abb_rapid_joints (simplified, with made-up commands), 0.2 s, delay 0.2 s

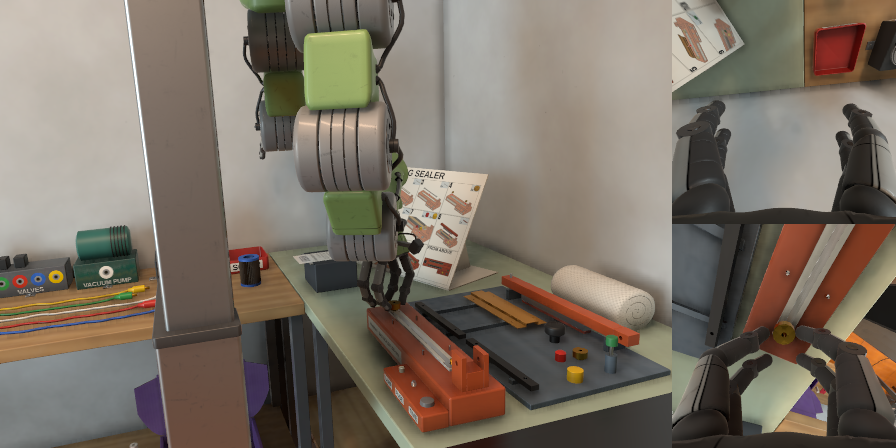R joints -64 -11 44 69 134 128 -9, 251 161 72, 0 0 -100, -88 -47 0, 28, tips 18 -23 147, 18 21 146, -18 22 147, -18 -23 146. L joints 80 23 61 39 129 137 42, 184 770 329, 5 25 -97, -99 12 -2, 126, tips 18 74 147, 18 -74 147, -18 -74 147, -18 74 147. Torso joints 814. Base. Camera -116 -852 472, 25 94 -22, 96 -27 -6
T_ROB_R: MoveAbsJ [-64.4,-11.4,44.5,69.4,134.3,128.1,-9.2], v10, fine, tool0;
T_ROB_R: g_MoveTo 28.0;
T_ROB_R: Set_thumb [18.2,-23.1,146.9];
T_ROB_R: Set_index [18.4,21.0,146.0];
T_ROB_R: Set_middle [-18.4,22.3,146.6];
T_ROB_R: Set_ring [-18.4,-22.6,146.4];
T_ROB_L: MoveAbsJ [79.8,23.0,60.6,38.5,128.6,136.6,41.8], v10, fine, tool0;
T_ROB_L: g_MoveTo 126.1;
T_ROB_L: Set_thumb [18.4,74.0,146.6];
T_ROB_L: Set_index [18.4,-74.1,146.5];
T_ROB_L: Set_middle [-18.4,-74.1,146.5];
T_ROB_L: Set_ring [-18.4,74.1,146.5];
Set_torso [813.5];
Set_base [0.0,0.0,0.0];

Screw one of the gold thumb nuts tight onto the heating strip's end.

T_ROB_R: MoveAbsJ [-64.5,-11.4,44.5,69.2,134.3,128.1,-9.2], v10, fine, tool0;
T_ROB_R: g_MoveTo 26.3;
T_ROB_R: Set_thumb [18.2,-19.9,146.4];
T_ROB_R: Set_index [18.4,19.8,146.2];
T_ROB_R: Set_middle [-18.4,19.5,146.6];
T_ROB_R: Set_ring [-18.4,-20.2,146.4];
T_ROB_L: MoveAbsJ [79.8,23.0,60.5,38.6,128.7,136.5,41.8], v10, fine, tool0;
